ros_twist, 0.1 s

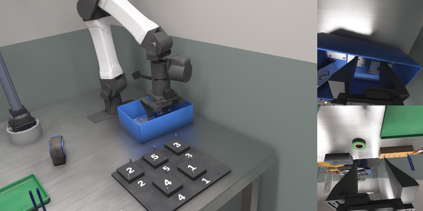R 306 -302 123, 64 4 -77, -13 99 -6, 75. L 220 372 22, -2 -1 -100, 13 99 -1, 59. Camera 910 -135 476, -71 54 -45, 63 77 -8

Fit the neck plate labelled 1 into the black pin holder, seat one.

right_twist: {linear: {x: 0.000, y: 0.000, z: 0.000}, angular: {x: 0.00, y: 0.00, z: 0.00}}
right_gripper: {position: 0.075}
left_twist: {linear: {x: -0.006, y: -0.002, z: 0.001}, angular: {x: -0.01, y: 0.02, z: 0.00}}
left_gripper: {position: 0.059}
